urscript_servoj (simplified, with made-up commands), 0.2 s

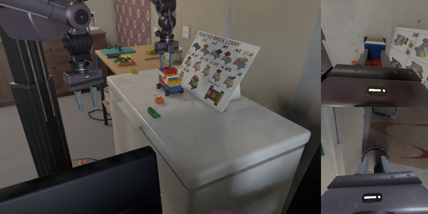R joints 104 60 -120 124 -71 -4 2, 361 -231 123, 0 0 -100, -51 -86 0, 38. L joints 99 48 -115 96 -72 4 90, 485 272 122, 0 0 -100, 73 68 0, 38. Torso joints 813. Base. Camera 802 -813 475, -27 84 -46, 95 31 0
right: servoj([1.8065, 1.0425, -2.0957, 2.1664, -1.2343, -0.0741, 0.0379])
right: rq_move(166)
left: servoj([1.7366, 0.8398, -2.0111, 1.6680, -1.2500, 0.0766, 1.5671])
left: rq_move(168)
set_torso([0.813])
set_base([0.000, 0.000, 0.0000])

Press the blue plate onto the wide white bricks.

right: servoj([1.8054, 1.0369, -2.0948, 2.1613, -1.2341, -0.0716, 0.0385])
left: servoj([1.7159, 0.8348, -2.0175, 1.6517, -1.2322, 0.0680, 1.5576])
set_base([0.000, 0.000, -0.0001])
